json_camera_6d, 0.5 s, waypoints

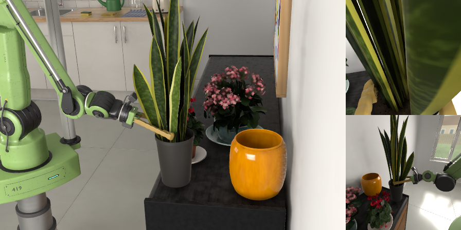R -3 51 1523, 94 34 1, -13 38 -92, 89. Camera 871, -4 -92 -39
{"arm": {"position": [-0.003, 0.051, 1.523], "rotation": [0.313, -0.861, -0.401, -0.128, 0.381, -0.916], "gripper": 0.089}}

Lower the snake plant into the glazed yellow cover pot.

{"arm": {"position": [0.040, -0.123, 1.442], "rotation": [0.282, -0.914, -0.293, 0.243, 0.363, -0.900], "gripper": 0.074}}
